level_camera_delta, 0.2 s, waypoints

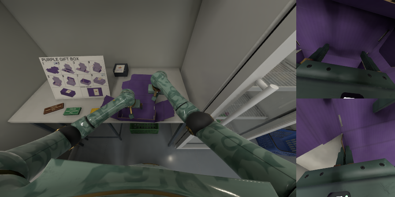R 54 551 458, -2 97 23, -100 -4 6, 3. L -103 590 388, 3 94 34, -100 0 7, 100. Base. Head 5 52. Camera 1467, 0 78 62, 100 0 0

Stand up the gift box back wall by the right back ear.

R496493475508499498501 L499513501499500500501 B500500500 E501500
